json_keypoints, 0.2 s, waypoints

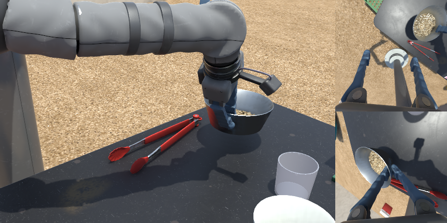R 650 -113 832, 8 46 -88, -20 -86 -47, 2. L 565 139 1012, 0 0 -100, -14 -99 0, 124. Camera 694 -803 1191, -22 86 -45, 97 26 2
{"right": {"points": [639.7, -168.4, 937.5, 652.0, -103.4, 836.7, 647.6, -122.5, 826.3]}, "left": {"points": [564.9, 138.5, 1131.6, 555.2, 67.2, 1011.5, 574.8, 209.9, 1011.6]}}

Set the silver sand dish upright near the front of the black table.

{"right": {"points": [652.4, -63.3, 916.5, 664.7, 2.5, 816.4, 660.9, -14.6, 806.7]}, "left": {"points": [564.9, 138.6, 1131.6, 555.2, 67.2, 1011.6, 574.7, 209.9, 1011.6]}}
